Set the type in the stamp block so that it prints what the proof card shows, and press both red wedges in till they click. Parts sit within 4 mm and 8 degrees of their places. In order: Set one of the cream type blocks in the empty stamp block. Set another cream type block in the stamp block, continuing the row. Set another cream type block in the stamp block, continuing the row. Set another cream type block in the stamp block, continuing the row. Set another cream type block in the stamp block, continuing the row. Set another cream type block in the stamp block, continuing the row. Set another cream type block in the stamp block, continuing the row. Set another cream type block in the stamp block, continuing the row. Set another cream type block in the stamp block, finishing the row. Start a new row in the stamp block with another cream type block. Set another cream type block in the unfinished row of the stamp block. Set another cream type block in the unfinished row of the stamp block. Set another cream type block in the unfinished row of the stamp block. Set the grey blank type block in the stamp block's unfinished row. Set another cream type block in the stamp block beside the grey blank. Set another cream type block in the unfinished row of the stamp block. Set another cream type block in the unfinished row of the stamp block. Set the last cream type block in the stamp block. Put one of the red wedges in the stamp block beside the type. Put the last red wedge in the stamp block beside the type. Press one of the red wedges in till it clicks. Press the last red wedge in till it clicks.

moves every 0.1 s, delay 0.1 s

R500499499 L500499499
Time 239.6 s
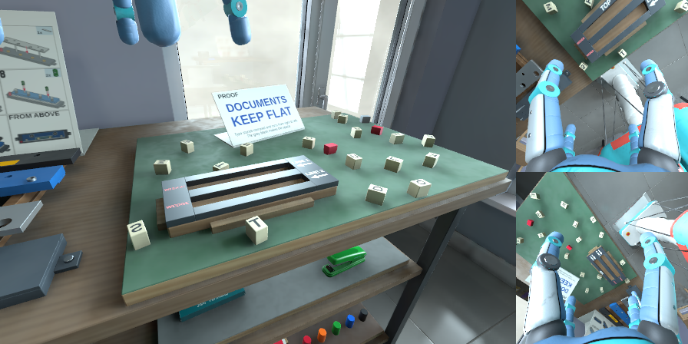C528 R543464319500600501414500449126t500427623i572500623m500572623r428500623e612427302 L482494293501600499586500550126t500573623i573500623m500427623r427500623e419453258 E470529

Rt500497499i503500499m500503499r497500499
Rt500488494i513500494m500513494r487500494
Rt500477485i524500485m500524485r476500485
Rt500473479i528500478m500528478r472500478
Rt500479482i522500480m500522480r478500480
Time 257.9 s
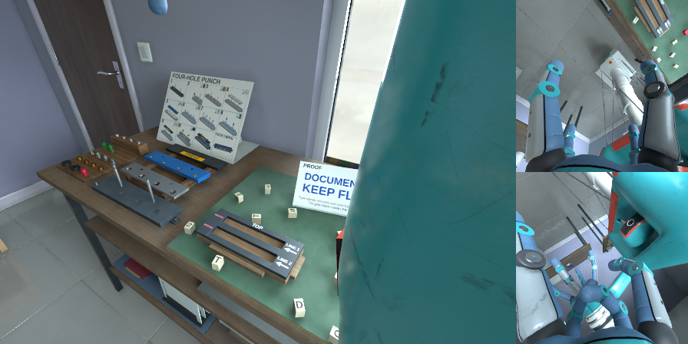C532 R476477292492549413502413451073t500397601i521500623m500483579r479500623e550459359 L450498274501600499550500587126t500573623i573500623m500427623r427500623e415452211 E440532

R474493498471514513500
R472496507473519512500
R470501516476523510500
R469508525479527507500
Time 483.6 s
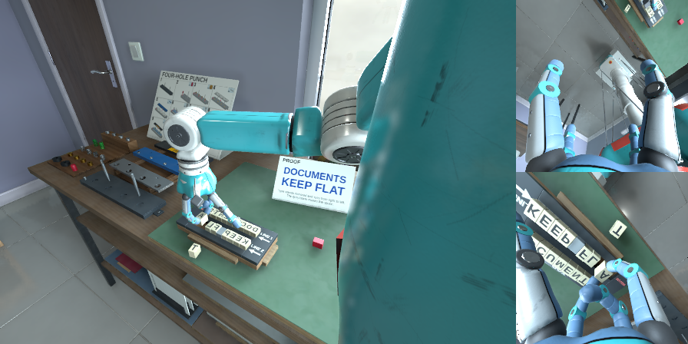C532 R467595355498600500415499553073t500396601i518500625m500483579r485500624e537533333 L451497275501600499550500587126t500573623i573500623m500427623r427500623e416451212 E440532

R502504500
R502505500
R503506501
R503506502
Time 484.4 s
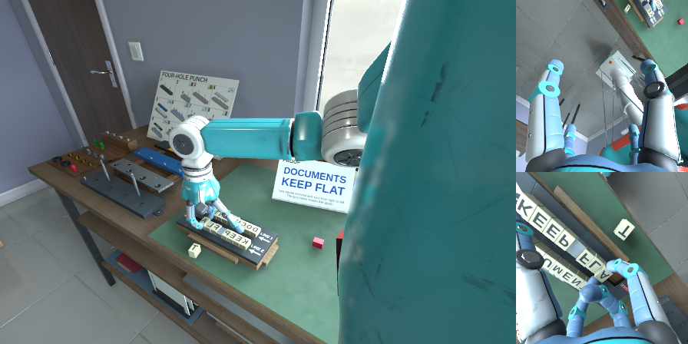C532 R469600355498600499415499553073t500396601i518500625m500483579r485500624e537533333 L451497275501600499550500587126t500573623i573500623m500427623r427500623e416451212 E440532

hold
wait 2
Ri503500500r497500500
hold
hold
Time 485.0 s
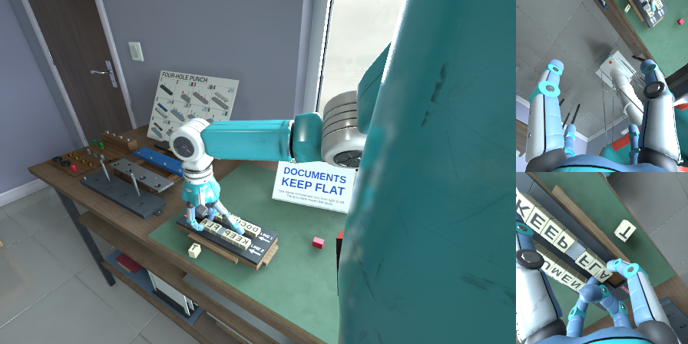C532 R469601355498600500415499553073t500396601i519500625m500483579r484500624e537534332 L451497275501600499550500587126t500573623i573500623m500427623r427500623e416451212 E440532

Rr497500500
Ri501500499
Ri501500500r497500500
Ri502500500r497500500
Ri501500500
Ri501500499
Rr499500499
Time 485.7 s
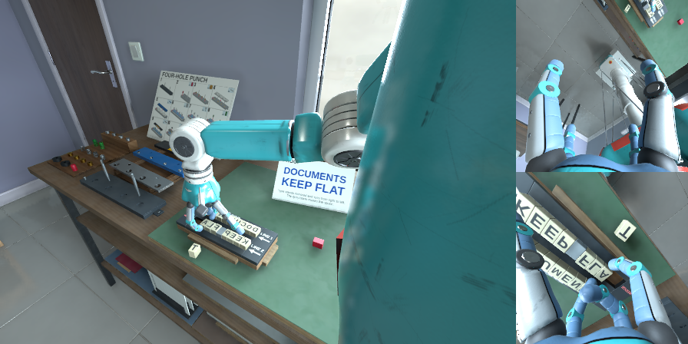C532 R469601355498600500415499553073t500396601i522500625m500483579r479500624e537534332 L451497275501600499550500587126t500573623i573500623m500427623r427500623e416451212 E440532

hold
Ri500500499
R501497499500501500500
R500490496500507500500
R499484493500516500500
R497486487500530500500
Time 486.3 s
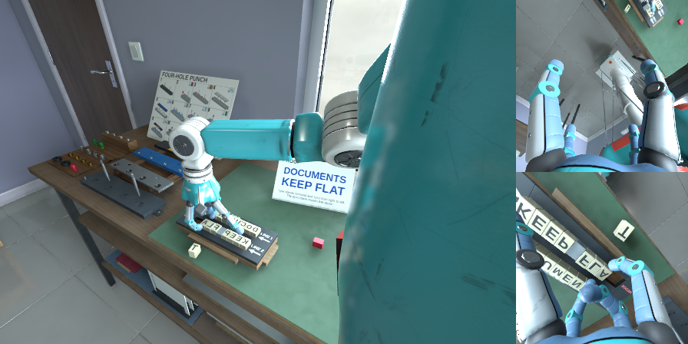C532 R469599355498600500418499557073t500396601i522500623m500483579r479500623e537534332 L451497275501600499550500587126t500573623i573500623m500427623r427500623e416451212 E440532

R495491482500543500500
R494497479500550500500
R494501479500552500500
R495504479500552500500
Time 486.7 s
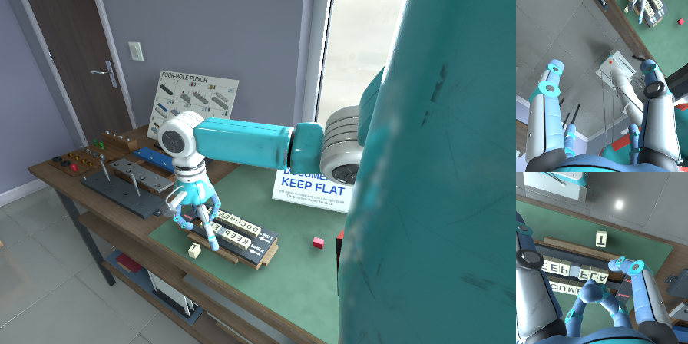C532 R467596348499600500461500592073t500396601i522500623m500483579r479500623e536538326 L451497275501600499550500587126t500573623i573500623m500427623r427500623e416451212 E440532

R495504480501549500500
R496503485501537500500
R498502491500523500500
R500501496500511500500
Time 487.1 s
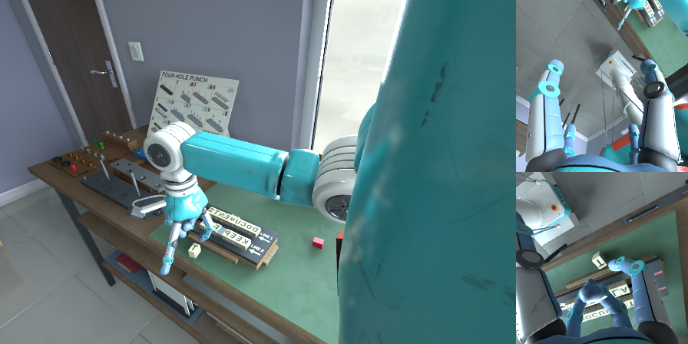C532 R465598340499600500528500596073t500396600i522500623m500483579r479500623e532544314 L451497275501600499550500587126t500573623i573500623m500427623r427500623e416451212 E440532

hold
hold
R500498500500500500500
R500499500
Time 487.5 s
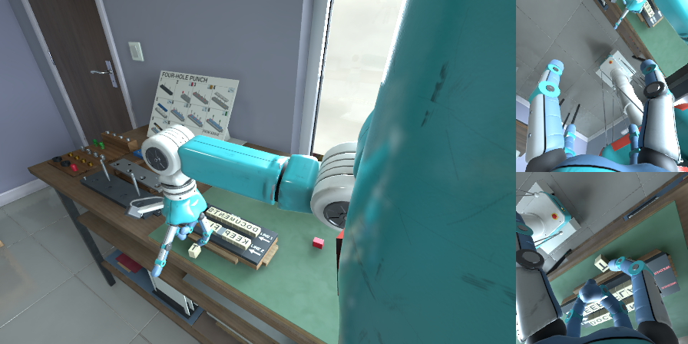C532 R465599339500600500537501593073t500396601i522500623m500483579r479500623e532545312 L451497275501600499550500587126t500573623i573500623m500427623r427500623e416451212 E440532

R500502500e501499503
R500505499
R501508500
R501510499
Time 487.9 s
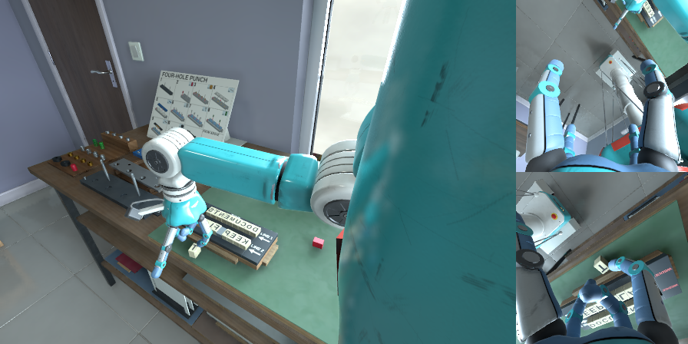C532 R464600339500600499537501593073t500396600i522500623m500483579r479500623e532544313 L451497275501600499550500587126t500573623i573500623m500427623r427500623e416451212 E440532

R500510500
R500509500
R500506500
R501504499
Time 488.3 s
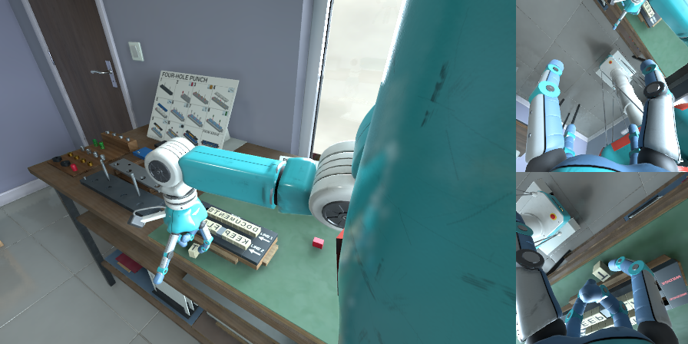C532 R464605339500600499537501593073t500396601i522500623m500483579r479500623e531545312 L451497275501600499550500587126t500573623i573500623m500427623r427500623e416451212 E440532

hold
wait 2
Ri497500501r503500501
hold
hold
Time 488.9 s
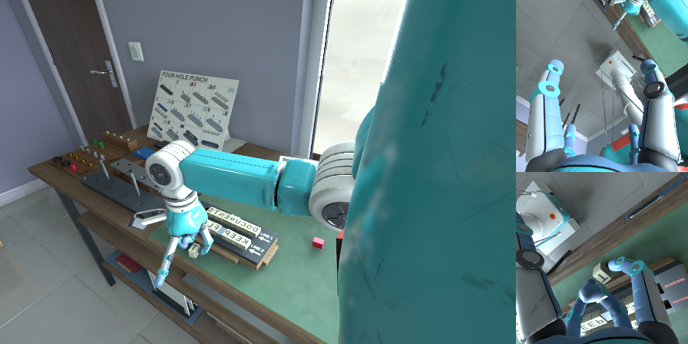C532 R464606339500600499537501593073t500396601i522500623m500483579r479500623e531545312 L451497275501600499550500587126t500573623i573500623m500427623r427500623e416451212 E440532

Ri497500500r503500500
Ri497500500r503500500
hold
Ri497500500r503500500
Ri497500500r503500500
hold
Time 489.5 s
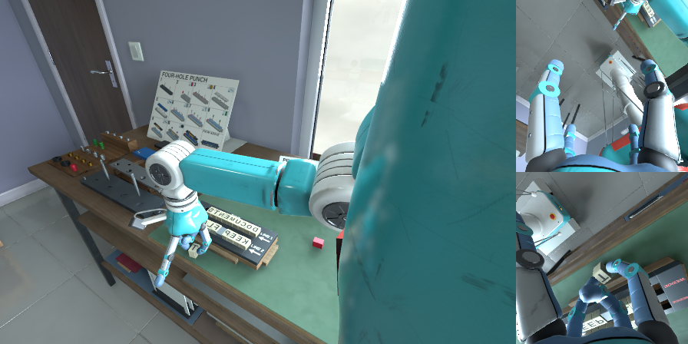C532 R464606339500600499537501593073t500396601i517500624m500483579r483500624e531545312 L451497275501600499550500587126t500573623i573500623m500427623r427500623e416451212 E440532

Ri497500500r503500500
Ri497500500r504500500
Ri496500499r504500499
R501497500i496500499r505500499
R502490501500499500500i495500499r506500498
